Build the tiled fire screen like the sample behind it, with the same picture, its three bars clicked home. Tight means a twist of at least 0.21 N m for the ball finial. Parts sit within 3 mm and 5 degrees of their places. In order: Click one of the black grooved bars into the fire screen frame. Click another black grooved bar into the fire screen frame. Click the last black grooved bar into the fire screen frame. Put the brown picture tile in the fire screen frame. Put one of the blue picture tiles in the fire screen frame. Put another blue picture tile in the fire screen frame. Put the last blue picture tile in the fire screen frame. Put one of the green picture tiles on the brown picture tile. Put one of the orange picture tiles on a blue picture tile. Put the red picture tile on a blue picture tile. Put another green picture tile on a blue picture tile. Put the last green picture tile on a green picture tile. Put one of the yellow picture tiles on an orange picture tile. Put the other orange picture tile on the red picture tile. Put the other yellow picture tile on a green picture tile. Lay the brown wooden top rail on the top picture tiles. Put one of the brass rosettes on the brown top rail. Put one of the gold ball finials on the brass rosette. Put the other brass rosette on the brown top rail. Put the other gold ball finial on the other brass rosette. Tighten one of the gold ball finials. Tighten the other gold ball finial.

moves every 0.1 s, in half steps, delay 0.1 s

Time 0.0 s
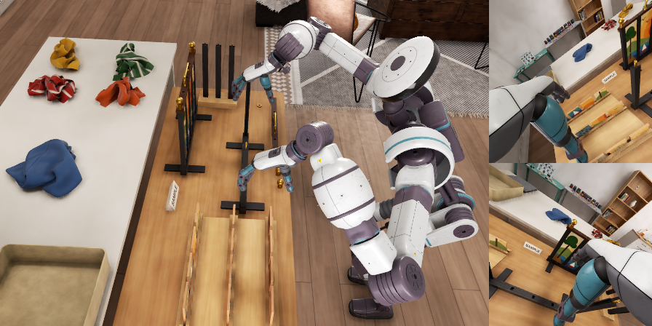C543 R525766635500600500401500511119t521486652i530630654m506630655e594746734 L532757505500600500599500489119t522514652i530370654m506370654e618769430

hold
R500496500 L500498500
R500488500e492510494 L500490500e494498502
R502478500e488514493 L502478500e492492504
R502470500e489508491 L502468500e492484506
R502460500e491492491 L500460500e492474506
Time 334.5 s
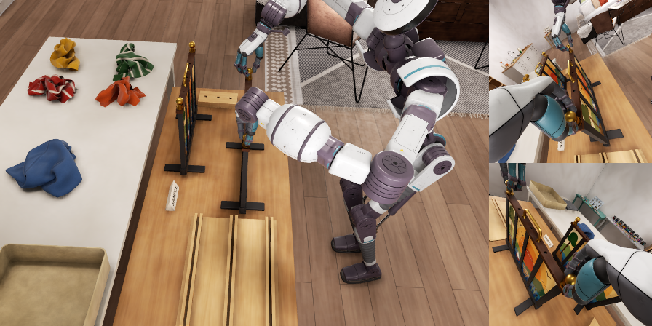C543 R522764682501600500410501456018t521540652i534578654m509578654e599711797 L517765571499600500517500402018t521462653i534422655m509424654e613725485

R498498500502596500500 L500498502498594498500e418502553
R498498500502600500500 L500498502498598498500e417490559
R498498500502606500500 L500498502496604499500e414482567
R500498502502614500500 L502498502496610499500
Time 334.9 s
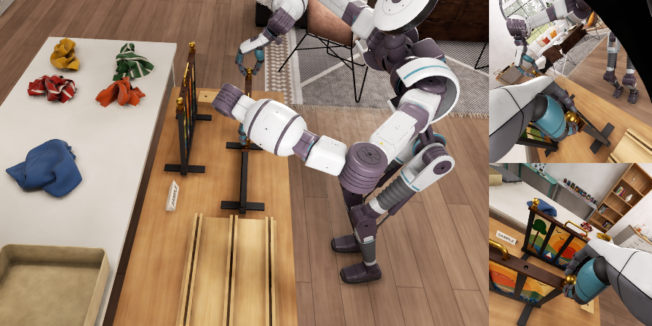C543 R522764682501600499402501521018t522539653i534578654m509578654e587705789 L517765571500600500454500411018t521461653i534422655m509424654e598726495

R500498500502602500500e418466407 L502498502496600499500t501481494i498512496e428476565
R500498500504580499500e442454421 L502498502496578497500e451454551
R502496502504550499500e471454446 L502498502496548499500e474454532
hold
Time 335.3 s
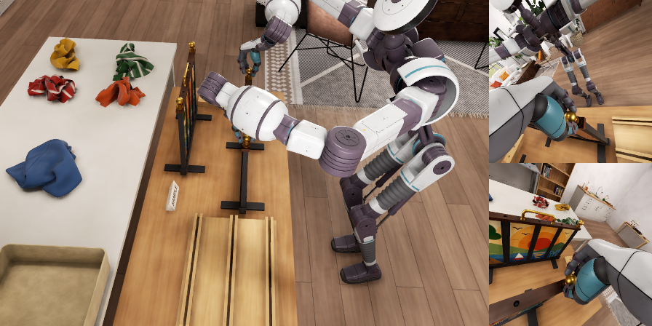C543 R522764682500600498434501575018t521539653i534577654m509578654e572698773 L517765572500600500411500455018t520462653i534423655m509424654e585721506

R501498504502506498500
L502498500498500500500
hold
hold
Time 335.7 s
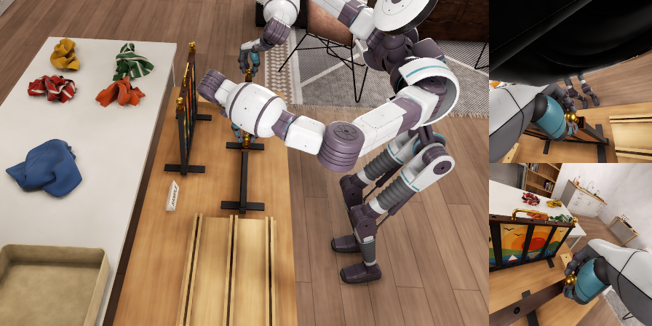C543 R522764682499600499438500578018t521539653i534577654m509578654e570695769 L517765572500600499409500460018t520462653i534423655m509425654e583718508

R502498502500498498500t502513496i499495498m500495498e504488499 L502498500500498500500t501486496i499508497m500506497e502492500
R502498502500494498500t500504499i500498499m500498499e508482501 L500498500500492500500t500496499i500502499m500502499e509478495
R502498502500476498500t500499500i500501500m500501500e519490517 L500498500500476502500t500501500i500499500m500499500e518474489
R502498502500454498500 L500498500500454502500
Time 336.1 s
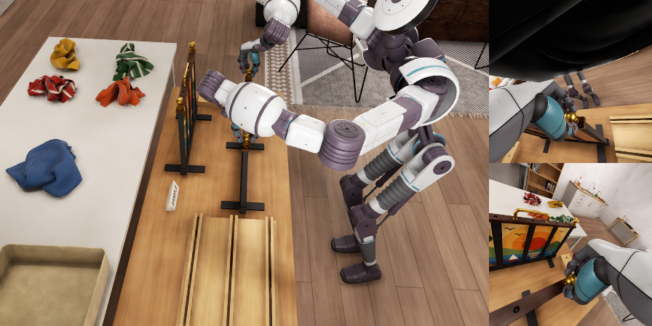C543 R522764682500600500436500577020t522538653i534578654m509578654e571693769 L517765572500600499410500456019t520462653i535422655m509424654e584717508

R502500502498422498500i500501500m500501500e557524572 L502498500500424500500t500501500i499500500
R502500502498398498500t499500500i500501500m500501500 L500498498500400500500i499499500m500499500
R503500505498388500500t499498500i500503500m500504500e593548601 L500496498502392500500t501503500i500497500m500497500
R503500505498390500500t499497499m500505499 L502498498502394502500t501507500i500493500m500492500
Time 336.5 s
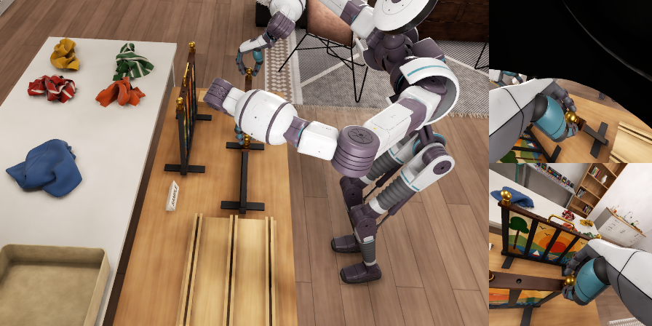C543 R522764682501600500405501531024t522535653i534580654m509580654e580696780 L517765571501600498446498416023t520464653i534420655m509422655e592716500

R502500502498398500500t499497499m500503500e577548572 L502498498504402503500t501505500m500493500
R500500502496406499500t500498500i500502500 L500500498504410503500t501502500i500497500m500496500
R498500500496412499500e552534543 L498500498504416503500e576488456
R498502502496416499500 L500500498502420502500i500501500
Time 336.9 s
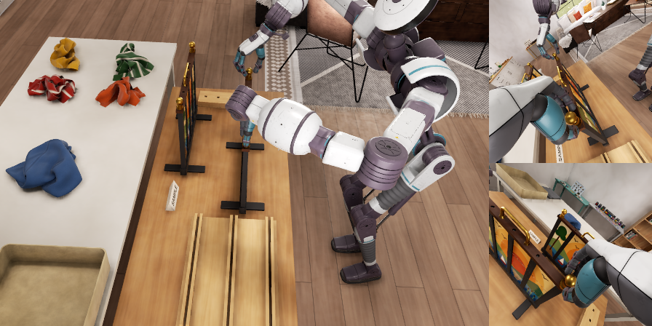C543 R522764682501600501406501465030t521532653i534583654m509584654e595705794 L517765571501600498508498400034t521469653i534414655m509415655e608716489

R498500502496420499500t500499500i500501500m500501500 L502496500502422502500
R498500502496422499500e509512508 L502498500502424502500
R498500500496422499500 L502500500502424502500e548478482
R498500498498422498500 L502500500502424502500
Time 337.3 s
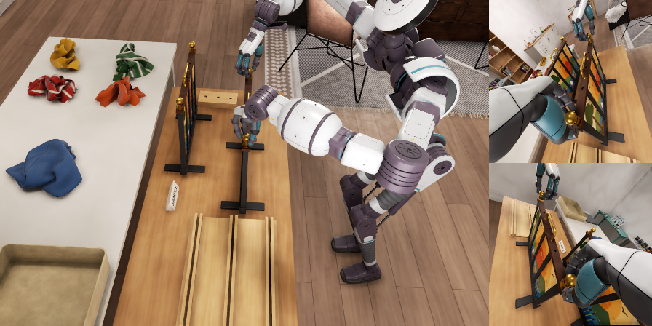C543 R522764682500600501438501421032t521532653i534584654m509584654e599709798 L517765571501600499558498419034t521469653i534415655m509415655e619713483

R498502498498422498500i499501501 L502498500502424502500
R496500497498422498500 L502500502500424502500
R496500499498422498500 L500500502500424502500
R498500498498420498500e446504462 L500500502500424502500e483504507
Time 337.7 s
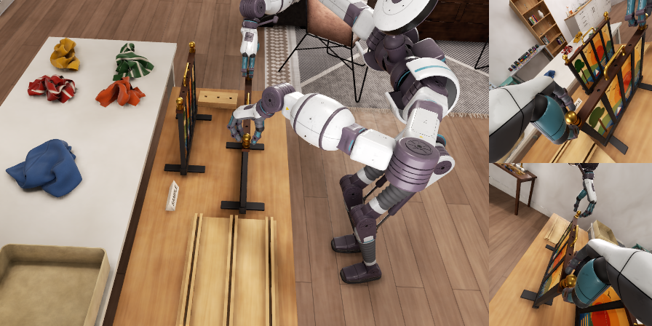C543 R522764682499600501486501401033t521531653i533585655m509585654e594711795 L518765571501600500591499458033t521469653i534415655m509415655e625709481

R498500498498414498500 L500500502500416502500e462530512
R497500495498404498500e427498441 L502500502498408502500e436552520
R497502495498394498500t500502501i500495500m500498501 L500502500498398502500t500497500i500504500m500503500
R497500495500386498500t500505501i500494500m500494501e415496417 L498500502498390502500t500494500i500506500m500507500e402520550
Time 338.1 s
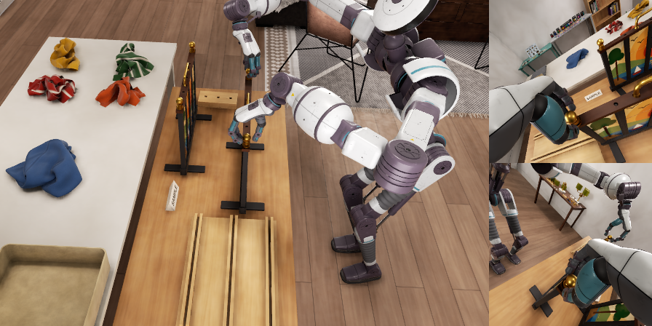C543 R522764683499600501546501411033t521532653i533585655m509585654e582712786 L518765571501600501599499516033t521469653i534415655m509415655e618713483

R498500498500394498500t500509500i500493499m500491500 L499498504498396502500t500491500i500506500m500506500
R499500496500414498500t500505500i500493500m500494500e441492431 L501498506498416500500t500499500i500506500m500505500
R500500498500444498500t500503499i500498499m500498499 L500498502496444499500t501500500i500503500m500502500
Rt501510497i500495498m500496497 Lt502493498i499504499m500503499
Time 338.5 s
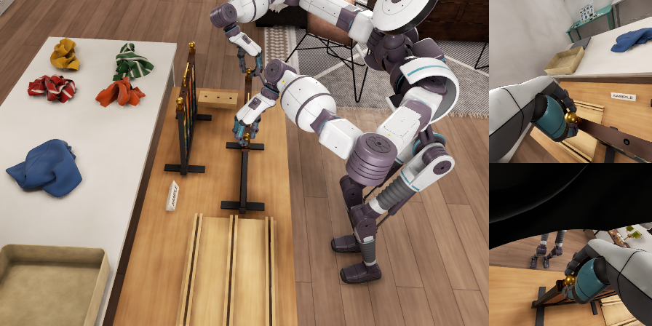C543 R521764682499600500591501458021t521536654i534577655m509578655e568712772 L518765571500600501569499572023t520465654i534422655m509422655e602716493

R502498498500504500500t501517494i499492497m500493496 L502500500498504500500t503483495i498506497m500506497
R502498498500530500500t501514496i499493498m500494497 L502500500498532500500t503477493i498509497m500508496e528496480
R502498498500560500500m499494498 L502498498500558500500
R502496500500590500500e556500564 L500498498500588500500i499510497
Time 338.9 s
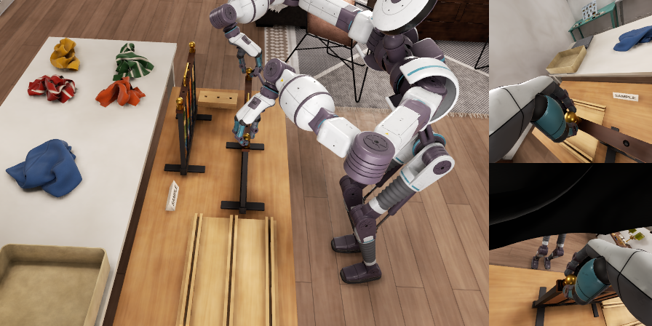C543 R521764682499600501587501451018t521538653i534576654m509577654e568712771 L518765572500600500574500567019t521463653i533423654m509424653e600715494

R502496500498606500500t502515496i499493498m499493498 L500498498500604500500m499507497
R502496500498606502500t502518495i498492498m500492498e580496576 L500498498502606500500e590510450
R502498500498600502500t502520494i498491497m500492497 L498498498502600500500
R502498500498594502500 L498496498504594501500e557504473
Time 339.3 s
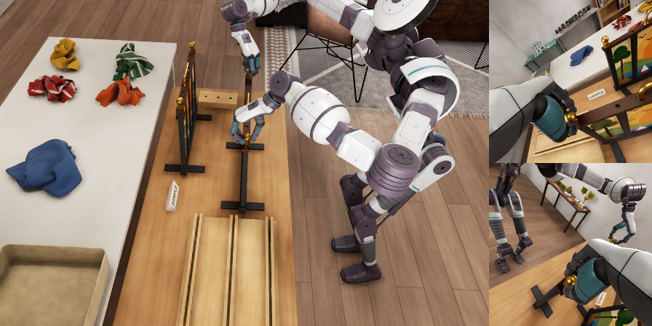C543 R521764682500600502536502407018t521538653i534576654m509577654e580712784 L518765571501600499600499506018t521462652i534423654m508424653e615718484

R502498500498588502500 L498498498504588501500
R502498500498584502500e560490541 L498498500504584501500
R500496500498580502500 L498498500502580500500
R500496500498578502500 L498498500502576500500t501481495
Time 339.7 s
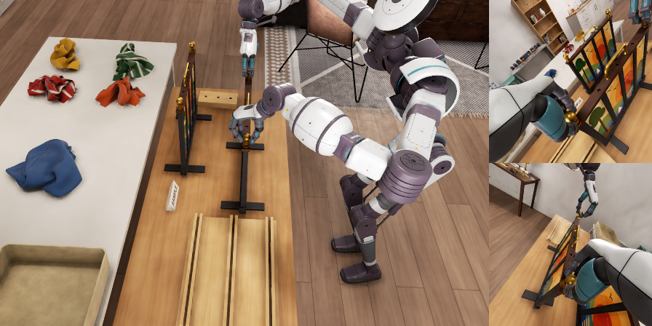C543 R522764682501600501476501403017t521539653i533576654m509577654e593711794 L517765571501600499586499448018t521462652i534423654m508424653e623720480

R500498500500576502500 L498498500502574500500e476512510
R502498500500576502500 L498498500502574500500
R502498500500576502500e510480502 L498498500500576500500
R500498500500578500500 L498498502500576498500
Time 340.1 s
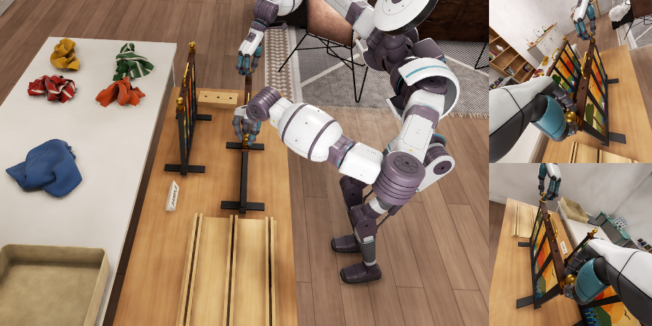C543 R522764682501600500430501428017t521539653i533577654m509577654e599709798 L517765571500600499549500413018t521461653i534422655m508424653e620723482

R500498500500580500500 L498498502500578498500
R500498500500584500500 L498498502500580498500e431508539
R500498500502586500500 L500498502498584500500
R500498500502594500500 L500498502498592500500e420500553
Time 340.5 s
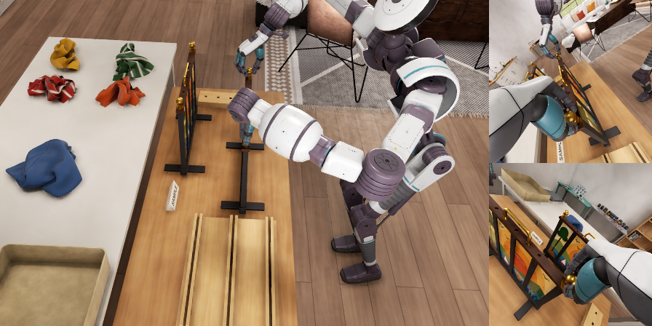C543 R522764682501600499403501476017t521539653i533577654m509577654e597705795 L517765571500600500497500400018t521461653i534422655m508424653e608726487

R500498500502600500500 L500500502498598498500e412488562
R500498500502608500500 L499500504496606497500
R502498500502612498500e409458400 L501498504496610499500t501483494i498511496m500508497e415484573
R500498500502596498500 L501498504496594499500e435468562
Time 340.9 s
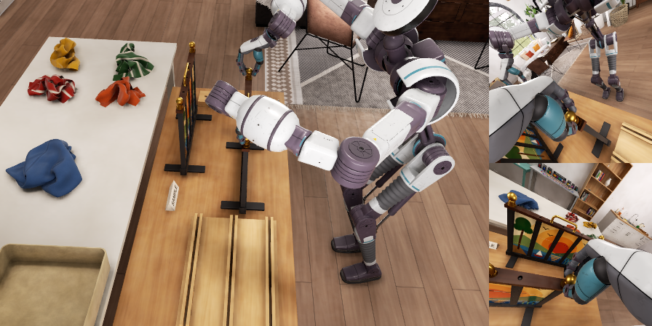C543 R522765682500600498411501545017t522539653i534577654m509577654e583698783 L517765571499600500434500425018t520461653i534422655m508424653e593725499

R502498500504572499500 L502498502496570497500e458452546
R502498500502540500500 L502498502496540499500
R502498502t501517495m500493497
Rm500492497
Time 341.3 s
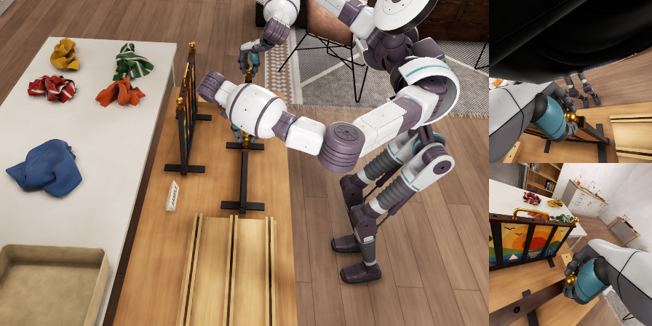C543 R522765682500600499438501578017t521539653i533576654m509577654e571693769 L517766572500600500409500459018t520461652i534422654m509424653e584719508

Rt502519494 L502498500498500500500
hold
Rt501510497i499495498m500495498 Lt500490498i499506499m500504499
R502498500500498498500t500501500i500499500m500499500 L502498500500496500500t500499500i500501500m500501500
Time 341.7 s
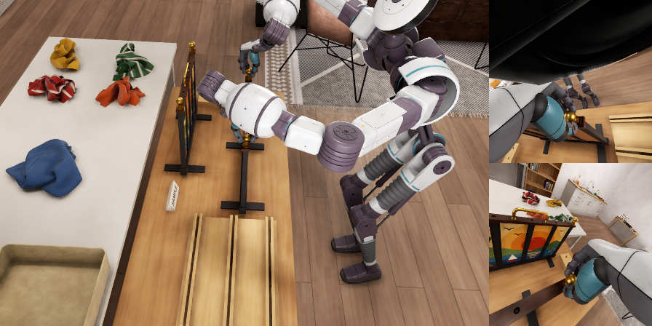C543 R522765682500600499438501578017t521539653i533577654m509577654e571693769 L517766572500600499409500460018t520461652i534422654m509424653e583719508

R502498500500486498500t500499500i500501500m500501500 L500498500500486500500t500501500i500499500m500499500e510494491
R502498500500466500500 L500498500500468500500
R502498502498440500500t500499500i500501500m500501500 L500498498500442500500i500499500m500499500
R502498502498412500500m500501500e567526582 L502498498500414500500t500501500i500499500e556502447
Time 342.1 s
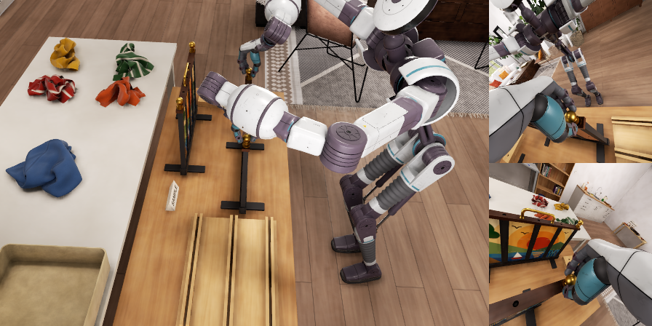C543 R522765682500600500427500568021t522537653i534579654m509578654e572693771 L517765572500600499415500447022t520463653i534420655m509422654e585718507

R502498502498394500500t499496500i500504500m500505500 L502498498500396500500t500504500i500496500m500496500
R504498503498390502500t499495500i500505500m500506500e592546595 L502498498502392502500e587496431
R501500504498394502500t499495500e588542582 L502498498502398502500t501503500
R500500502496402501500t500498500 L500498498504406503500m500497500
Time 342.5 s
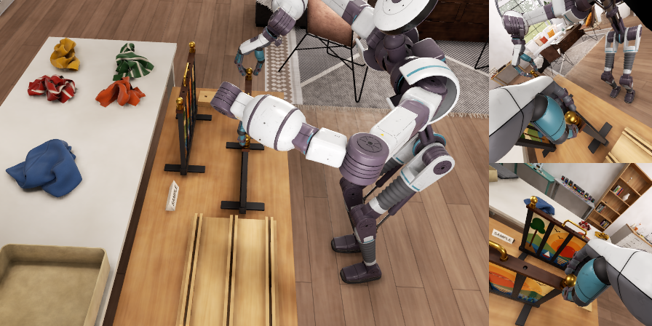C543 R522764682501600501400501506030t521532653i534583654m509583654e586700786 L517765571500600498469498405029t520467653i534416655m509419654e597718496

R500500502496410499500i500501500e561532549 L500500498504412503500e579494452
R498500502496416499500 L501500496502416502500t501501501
R498498502496418499500 L500498498502422502500i499499500m500499501
R498500500496422499500 L502500498502424502500e558488471
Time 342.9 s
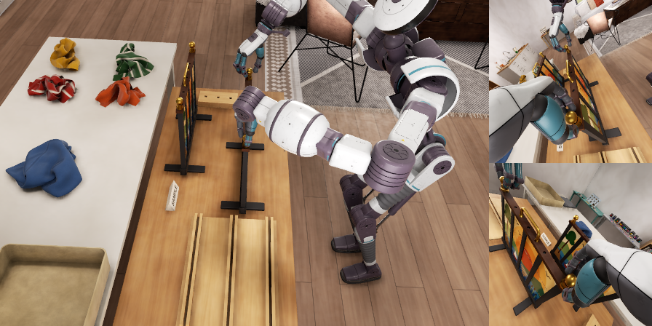C543 R522764682501600501415501447033t521531653i534584654m509585654e598706796 L517765571501600498528498404032t521468653i534416655m509416654e612716486

R496500499496422499500 L502500500502426502500
R496500499498424500500e489508494 L502500500502426502500e542478481
R498500500498424500500 L502500500502426502500
R498500500498424498500 L500498500502424502500
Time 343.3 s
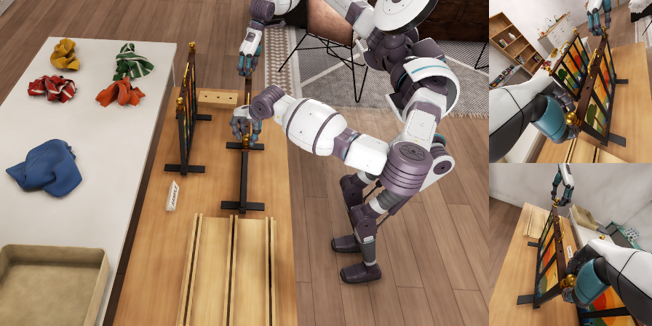C543 R522764682500600501454501411033t521531653i534584654m509585654e599709797 L517765571501600499572499430033t521468653i533415655m509416655e622713481

R498502500498422498500e456508472 L502500500500424502500
R496500499498420498500 L502500500500424502500e495492503
R496500497500418498500 L502500502498420502500e474514508
R498502498500410498500 L500502500498412500500
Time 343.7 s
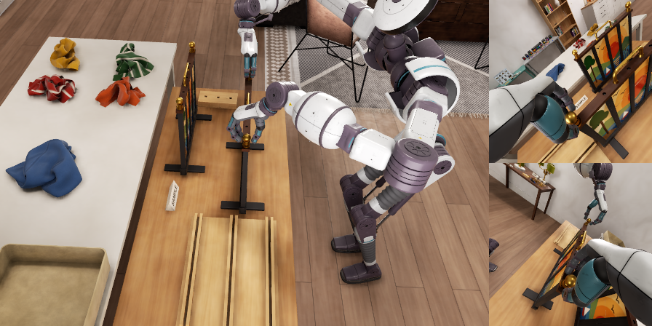C543 R522764683499600500506500400033t521531653i534584654m509585654e591711793 L518765571501600501597500475033t521468653i533415655m509416655e624710481

R499500496500402498500t500501500m500499500e424502436 L500500500498404502500t500498500i500501500m500502500e428550528
R498502498500392498500t500505500i500496500m500495500 L500500500498396502500t500494500i500505500m500505500
R498500498500388498500t500508500i500493500m500492500e415494415 L500504502498388500500i500508500m500506500
R499500496502402498500t500505500i500496500m500495500 L497498504498400500500t500495500i500505500m500506500
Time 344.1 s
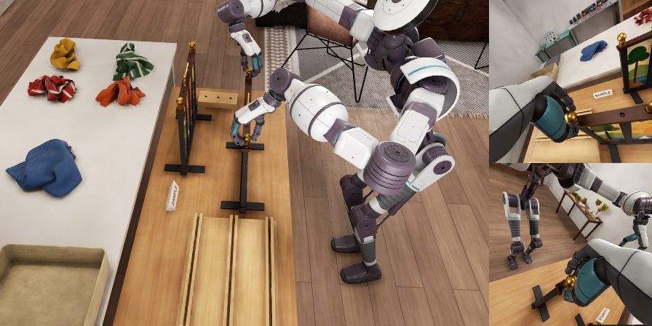C543 R522764682499600500568501427028t521534653i534582654m509582655e577712781 L518765571500600502591499541026t521465654i533418655m509419655e613717486

R498498498502424498500t500499500i500495500m500495500 L499496504496426499500t501500500i500506500m500506500
R502500498502458498500t500502500i500499500m500499500 L502498500496458499500t502493498i500502499m500502499
R502500498502486500500t501510498i499496499m500496498 L502496500496486499500t502485496i499505498m500504497
R502500500502516500500t502519495i498493498m499493497e509492510 L502498500496516499500t503477493i499508497m500507496
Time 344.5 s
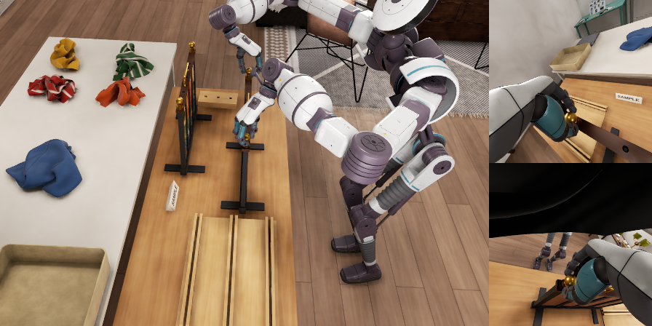C543 R521764682500600500593500463022t522535654i534578655m509577655e566712770 L518765571500600501565499576021t521465654i534423655m509424655e599716495

R502500500502540500500t502522493i498491497m499491496 L500498500498540500500i499509497
R502500500500572500500i499491497e546498552 L500496498500570500500t502479494i499510497m500508497e564506456
R502498500500598500500t502521494i499490497m500490497 L499496496500596500500
R504498501498610500500m500491497e580502580 L499496496500608500500e594508445
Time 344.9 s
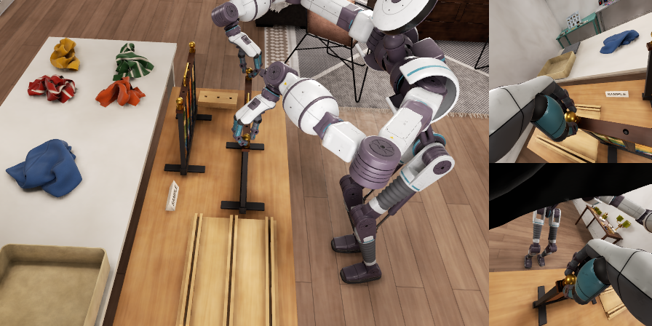C543 R521764682499600501575501434018t521539653i534577654m508576654e570711774 L518765571501600500586499551018t521462653i534423654m509425654e604717491

R504498501498606502500 L498498498502604502500e587502454
R502498500498600502500 L498496498502598502500
R502498500498592502500e575496559 L498496498504592501500
R502498500498588502500 L498498498502586500500
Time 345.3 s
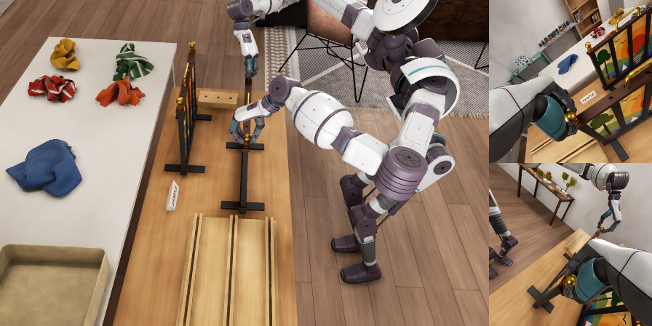C543 R521764682500600502514502401018t520538653i534576654m509576654e585711788 L518765571501600498599499483018t521462653i534423654m509424654e620718482

R502500500498584502500 L498498498502582500500
R502500500498580502500e548492530 L498498500502578500500
R502500500498578502500 L496498499502576500500
R502500500498578502500t504520494 L496498499502576500500
